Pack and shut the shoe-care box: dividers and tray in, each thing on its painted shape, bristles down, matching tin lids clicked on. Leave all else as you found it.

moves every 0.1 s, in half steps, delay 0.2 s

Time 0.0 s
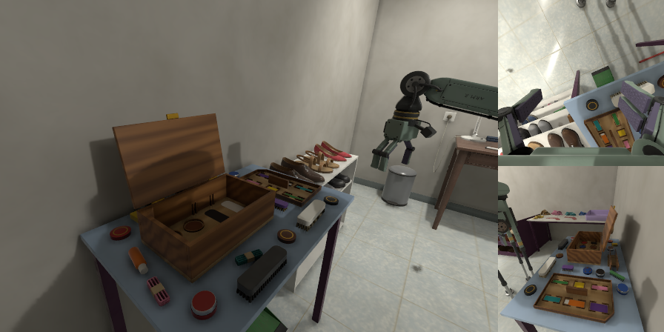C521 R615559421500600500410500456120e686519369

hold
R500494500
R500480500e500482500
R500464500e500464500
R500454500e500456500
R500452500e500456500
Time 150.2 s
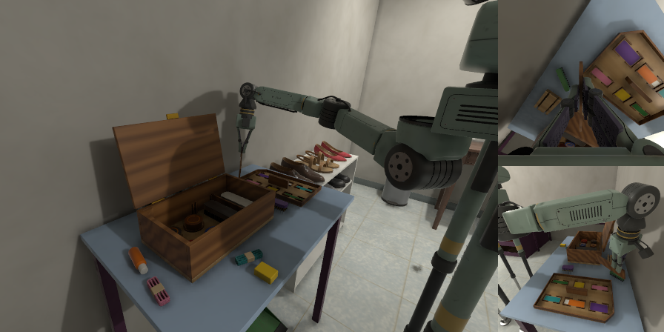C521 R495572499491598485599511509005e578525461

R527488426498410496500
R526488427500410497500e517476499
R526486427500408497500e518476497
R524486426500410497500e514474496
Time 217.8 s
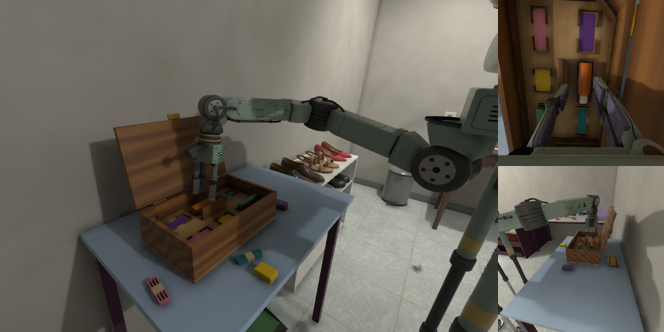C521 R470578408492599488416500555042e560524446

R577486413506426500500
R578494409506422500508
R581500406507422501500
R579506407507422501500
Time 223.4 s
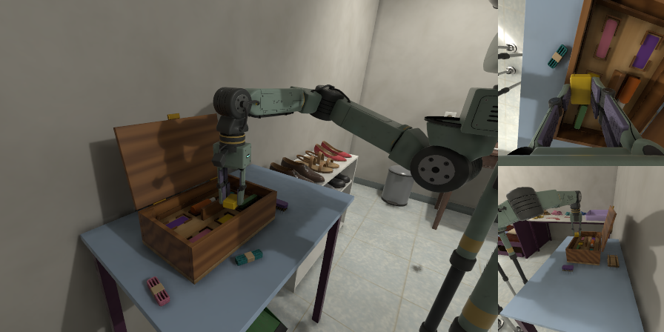C521 R490574391501600499409501542033e562515445

R498522506502512501500
hold
hold
hold
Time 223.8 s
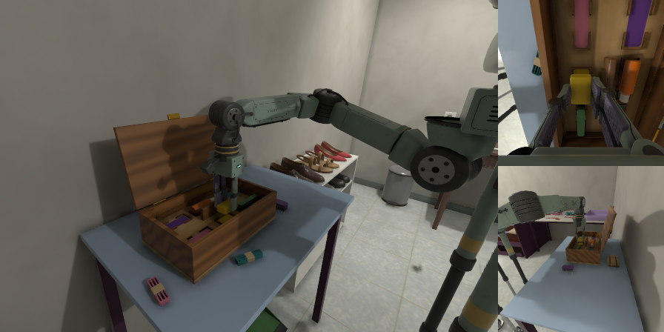C521 R487581396500600500421500561033e562518445

R500518500499498502500
R498536499
R497538500
R500530500
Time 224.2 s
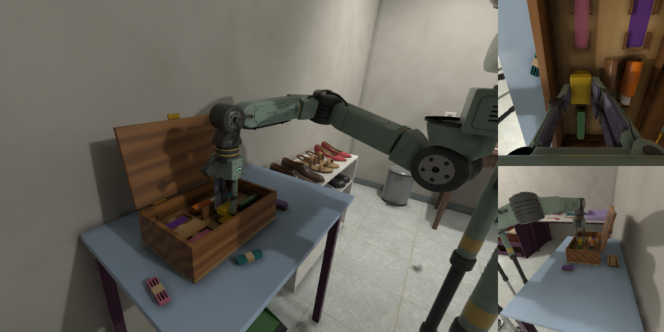C521 R486585395500600500420500560033e562520446

R500516500
hold
hold
hold
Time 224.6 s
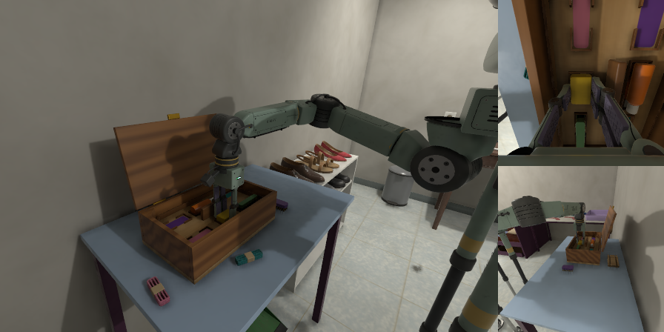C521 R486589395500600500420500560033e561522446

R500500500500500500510
R500500500500500500506
hold
hold
hold
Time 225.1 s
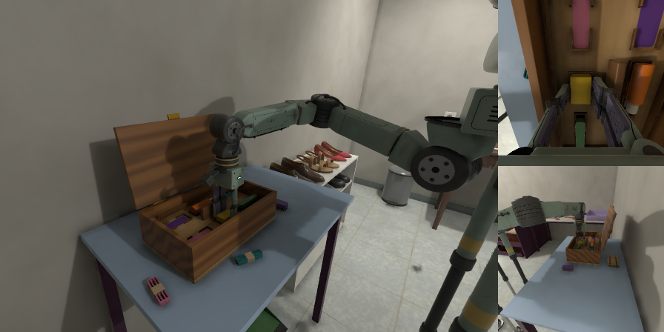C521 R486589395500600500420500560039e561522446

hold
R500472500500500500510
R498446499500498500500
R486444485500488500500
R469456468500476500500
R453466441500460500500
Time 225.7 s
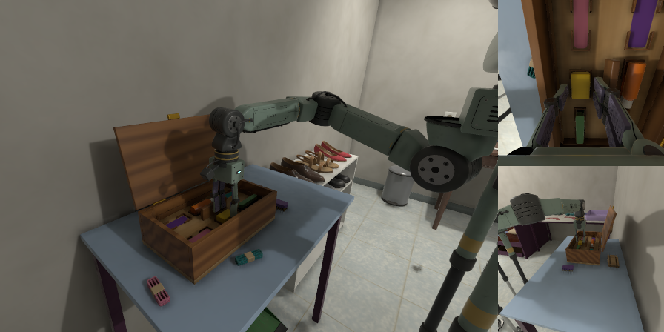C521 R486582395499600500419500559049e561518445

R443472419500448500497
R436480406500440500500
R434488402500436500496
R437494401500434500500
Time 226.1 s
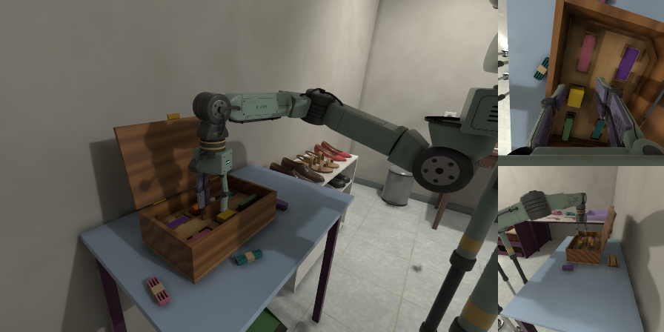C521 R477575384500600499406500535049e551518435

R435498400502434501500
R437510401502432501500
R446524412500434503500
R459544434499438504500
